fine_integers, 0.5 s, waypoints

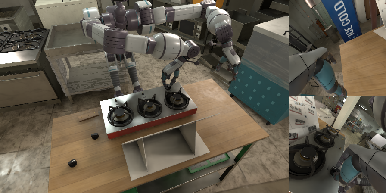R 589 174 106, 1 -8 -100, -5 -100 7, 10, tips 21 37 153, 23 80 155, 9 55 85. L 688 525 159, 0 0 -100, -97 -25 0, 68, tips 22 2 153, 21 -118 154, 9 -54 93. Base. Camera 1336 -237 817, -68 22 -70, 33 94 -2
58932,17382,10608,30653,-810,246,984,2142,3724,15280,2326,7965,15457,882,5531,8494,68823,52533,15882,24781,-19276,12,6810,2163,250,15321,2130,-11788,15443,867,-5412,9265,0,0,0

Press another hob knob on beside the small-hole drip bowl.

58954,17340,11648,30653,-809,243,1152,2102,3665,15281,2326,8065,15457,884,5506,9122,68840,52533,15861,24781,-19275,12,6802,2171,239,15324,2133,-11810,15440,868,-5413,9277,0,-9,0
